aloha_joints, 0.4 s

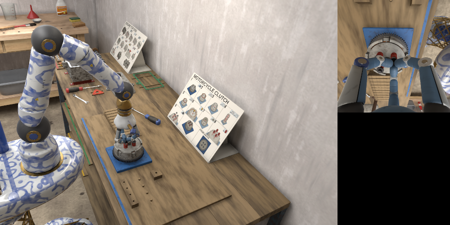R joints 15 11 2 128 -1 41 -155, 393 -76 128, 0 0 -100, -80 60 -1, 5, tips 0 -11 132, 9 6 132, -8 5 132. Torso joints 535. Base. Camera -36 -923 919, 51 66 -56, 82 -57 7
[0.253, 0.191, 0.035, 2.231, -0.015, 0.715, -2.711, 0.03, 0.000, -0.011, 0.132, 0.009, 0.006, 0.132, -0.008, 0.005, 0.132, 0.535, 0.000, 0.000, 0.000]

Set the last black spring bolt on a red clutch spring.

[0.239, 0.205, 0.026, 2.240, -0.025, 0.690, -2.967, 0.02, 0.000, 0.004, 0.121, -0.011, -0.007, 0.113, 0.011, -0.007, 0.113, 0.534, 0.000, 0.000, 0.000]
